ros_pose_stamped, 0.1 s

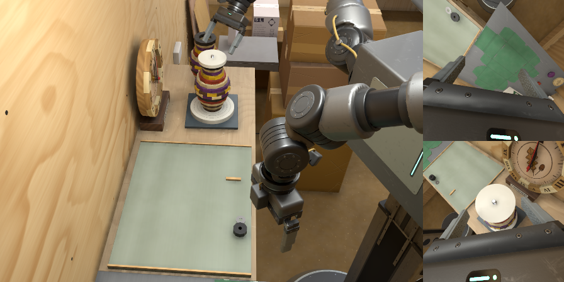R 242 -722 293, 63 32 -71, 45 -89 0, 107. L 454 59 395, 0 0 -100, 0 100 0, 110. Base. Camera 741 461 1091, -26 -66 -70, -93 37 0
right_pose: {position: {x: 0.2425, y: -0.7221, z: 0.2928}, orientation: {x: -0.899, y: -0.214, z: -0.371, w: 0.089}}
right_gripper: {position: 0.1075}
left_pose: {position: {x: 0.4541, y: 0.0587, z: 0.3954}, orientation: {x: 0.000, y: -1.000, z: -0.001, w: 0.000}}
left_gripper: {position: 0.1100}
base: {forward: 0.0000, left: 0.0000, turn_left: 0.000}

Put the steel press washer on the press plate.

right_pose: {position: {x: 0.2335, y: -0.7245, z: 0.3099}, orientation: {x: -0.898, y: -0.215, z: -0.372, w: 0.090}}
left_pose: {position: {x: 0.4537, y: 0.0595, z: 0.3955}, orientation: {x: 0.000, y: -1.000, z: 0.000, w: 0.000}}
base: {forward: -0.0001, left: 0.0000, turn_left: 0.000}
